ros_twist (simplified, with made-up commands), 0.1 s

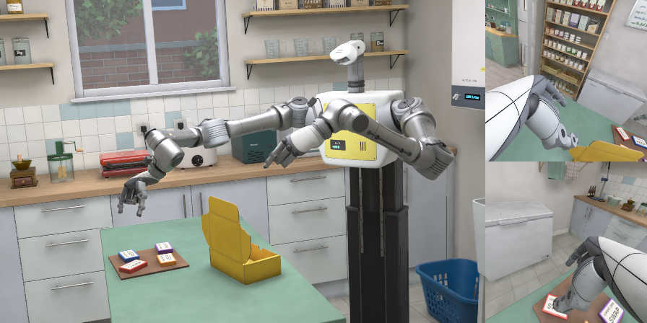R 864 -439 211, 43 0 -90, -2 -100 -1, 45, tips 12 9 134, 16 93 136, 7 47 81, -11 44 72. L 778 89 395, 5 -74 -67, -100 -7 0, 38, tips 12 -13 134, 16 -89 136, 7 -47 80, -11 -43 72. Base. Camera 2143 1006 713, -78 -59 -19, -59 80 -6

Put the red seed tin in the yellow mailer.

right_twist: {linear: {x: 0.000, y: -0.004, z: -0.080}, angular: {x: 0.00, y: 0.00, z: 0.00}}
right_gripper: {position: 0.045}
right_thumb: {thumb_x: 0.000, thumb_y: 0.000, thumb_z: 0.000}
right_index: {index_x: 0.000, index_y: 0.000, index_z: 0.000}
right_middle: {middle_x: 0.000, middle_y: 0.000, middle_z: 0.000}
right_ring: {ring_x: 0.000, ring_y: 0.000, ring_z: 0.000}
left_twist: {linear: {x: -0.004, y: -0.002, z: -0.076}, angular: {x: 0.00, y: 0.00, z: 0.00}}
left_gripper: {position: 0.038}
left_thumb: {thumb_x: 0.000, thumb_y: 0.000, thumb_z: 0.000}
left_index: {index_x: 0.000, index_y: 0.000, index_z: 0.000}
left_middle: {middle_x: 0.000, middle_y: 0.000, middle_z: 0.000}
left_ring: {ring_x: 0.000, ring_y: 0.000, ring_z: 0.000}
cmd_vel: {linear: {x: 0.000, y: 0.000}, angular: {z: 0.00}}
